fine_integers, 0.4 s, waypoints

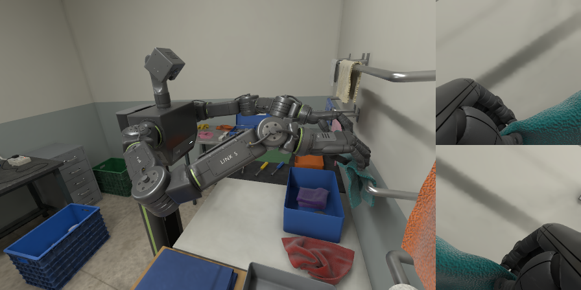R 730 -230 1212, 59 21 -78, 80 0 60, 1, tips 13 34 103, 18 48 105, 3 48 105, -10 47 101, -23 45 92. L 730 -71 1212, 59 -20 -78, -80 0 -60, 2, tips 13 -34 103, 18 -49 105, 3 -49 105, -10 -50 102, -23 -47 92. Base. Camera 618 -715 1447, -38 84 -38, 92 38 -9
73037,-23015,121165,18457,19772,8458,145,1328,3399,10288,1791,4812,10461,315,4796,10460,-1029,4724,10096,-2305,4511,9195,73004,-7106,121183,-18488,19748,-8376,228,1333,-3406,10257,1774,-4857,10492,302,-4932,10506,-994,-4956,10150,-2254,-4657,9162,0,0,0

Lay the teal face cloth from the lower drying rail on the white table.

70371,-23163,124480,18455,19781,8459,0,1411,4611,9785,1727,3993,10149,342,4417,10289,-1028,4701,10086,-2308,4460,9194,70317,-6981,124434,-18495,19743,-8366,0,1464,-4598,9740,1748,-4017,10143,354,-4552,10358,-1069,-5013,10177,-2283,-4694,9175,-12,0,-1
